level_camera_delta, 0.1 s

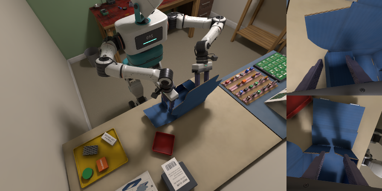R 75 741 476, 9 99 9, -53 -3 85, 55. L 289 735 551, 3 81 -59, -81 -33 -49, 68. Base. Camera 824, -8 80 59, 99 10 0

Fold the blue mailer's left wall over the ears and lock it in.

R500514498501500500488 L500502499501500500500 B500500500
